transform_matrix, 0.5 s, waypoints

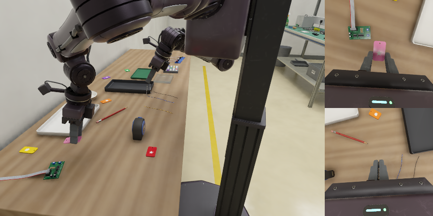R 323 -25 128, 45 10 -89, 18 -98 -2, 2. L 369 390 76, 18 10 -98, 42 -91 -2, 30. Base. Camera -82 790 456, 34 -82 -46, -92 -39 1
right matrix: 0.876 0.182 0.447 0.323 0.151 -0.983 0.103 -0.025 0.458 -0.022 -0.889 0.128; gripper: 0.002
left matrix: 0.891 0.418 0.180 0.369 0.405 -0.908 0.103 0.390 0.207 -0.019 -0.978 0.076; gripper: 0.030
base: 0.000 0.000 0.000

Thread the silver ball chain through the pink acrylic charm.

right matrix: 0.715 0.483 0.505 0.388 0.373 -0.875 0.309 0.015 0.592 -0.033 -0.806 0.141; gripper: 0.006
left matrix: 0.993 -0.058 0.107 0.436 -0.054 -0.998 -0.039 0.336 0.109 0.033 -0.993 0.076; gripper: 0.028
